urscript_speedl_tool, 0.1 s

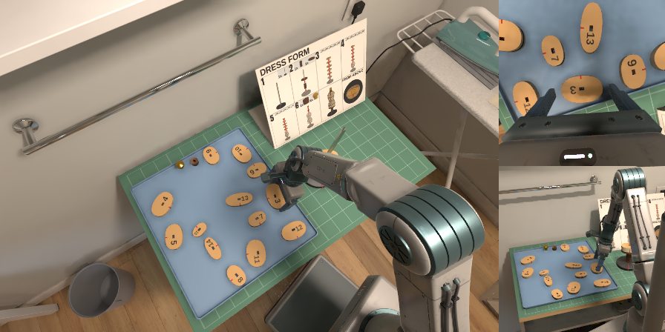R 95 847 259, -25 96 -9, -33 0 95, 101. Camera 893, 1 92 38, 100 -1 0

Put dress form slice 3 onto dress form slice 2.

speedl(in_tool([-0.013, -0.005, 0.068, 0.00, 0.00, 0.00]), a=5)
rq_move(22)
